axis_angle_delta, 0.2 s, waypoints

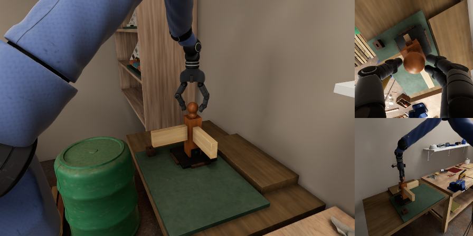R 814 26 263, -1 -1 -100, 63 -77 1, 57, tips 0 -40 177, 15 39 178, -15 39 178. Base. Camera 104 -658 606, 62 69 -38, 74 -68 -2

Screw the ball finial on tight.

position: 0.1 -0.1 -0.1; rotation: 0.01 0.01 1.00 12.3; gripper: 4.6; thumb: 0.0 0.6 0.0; index: 0.0 -0.5 0.0; middle: 0.0 -0.5 0.0
base: 0.0 0.0 0.0
